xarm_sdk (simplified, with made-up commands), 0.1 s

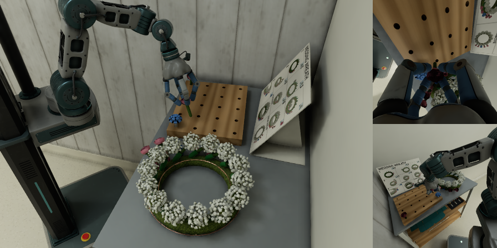R 438 -318 140, 9 -39 -92, -28 -89 35, 30, tips 0 -24 157, 25 0 157, 0 26 157, -26 0 157. Base. Camera -19 -1117 796, 38 66 -65, 86 -51 -2
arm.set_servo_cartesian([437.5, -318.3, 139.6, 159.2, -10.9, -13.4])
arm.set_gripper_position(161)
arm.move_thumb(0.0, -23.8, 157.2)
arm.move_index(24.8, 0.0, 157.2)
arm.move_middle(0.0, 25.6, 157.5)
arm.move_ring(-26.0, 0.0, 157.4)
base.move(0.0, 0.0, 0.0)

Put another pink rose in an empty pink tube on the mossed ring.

arm.set_servo_cartesian([437.1, -350.7, 135.3, 150.3, -7.8, -12.4])
arm.set_gripper_position(84)
arm.move_thumb(0.0, -8.6, 150.5)
arm.move_index(4.1, 0.0, 147.0)
arm.move_middle(0.0, 2.1, 146.0)
arm.move_ring(-3.2, 0.0, 146.1)
